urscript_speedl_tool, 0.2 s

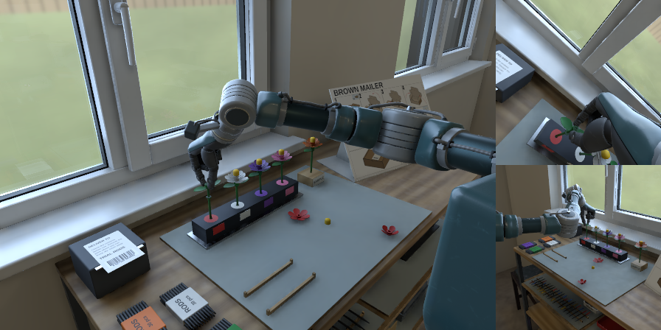R -103 376 718, 3 100 1, -72 1 69, 1, tips 15 35 125, 16 59 126, 7 44 68, -10 42 60, -21 40 54. Base. Camera 1329, -1 42 91, 100 3 0

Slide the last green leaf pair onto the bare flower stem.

speedl(in_tool([0.002, 0.004, 0.063, 0.00, 0.00, 0.00]), a=5)
rq_move(254)
set_thumb([0.000, 0.000, 0.000])
set_index([0.000, 0.000, 0.000])
set_middle([0.000, 0.000, 0.000])
set_ring([0.000, 0.000, 0.000])
set_little([0.000, 0.000, 0.000])
set_base([0.000, 0.000, 0.00])
